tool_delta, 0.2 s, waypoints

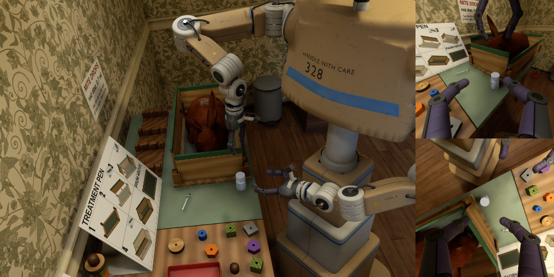R 16 760 929, 0 100 0, -45 0 -89, 56, tips 0 -36 146, 0 36 146. L 88 821 807, -72 26 65, 67 0 74, 64, tips 0 43 146, 0 -38 147. Base. Camera 984, -7 61 79, 99 12 0

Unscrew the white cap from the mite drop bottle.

R501500500500500500501t500500500i500500500 L501500499500500500501t500498500i500497500 B500500500
